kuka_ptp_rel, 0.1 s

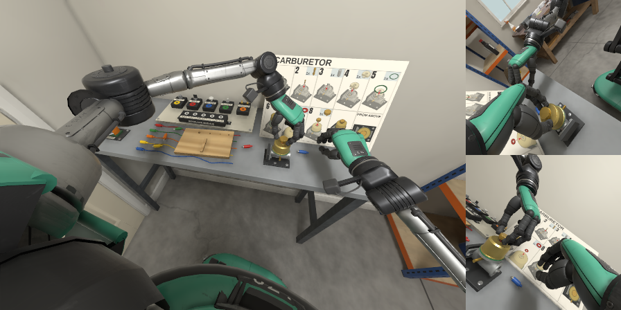R joints 16 44 -31 125 4 -33 40, 523 -96 106, 60 27 -75, 68 32 66, 8, tips 15 35 124, 21 58 125, 4 58 125, -12 59 122, -28 61 110. L joints 89 31 -87 78 116 -68 -60, 511 22 108, 0 0 -100, 18 98 0, 26, tips 16 -26 124, 24 -67 126, 6 -67 125, -10 -43 56, -22 -41 51. Torso joints 277. Base. Head 21 45. Camera 114 30 466, 59 26 -77, 36 -93 -3

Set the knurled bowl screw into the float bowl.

R: GRIP(8.0)
L: PTP_REL {A1 2.68, A2 2.08, A3 -3.65, A4 4.89, A5 -5.35, A6 5.82, A7 13.61}
L: GRIP(28.5)
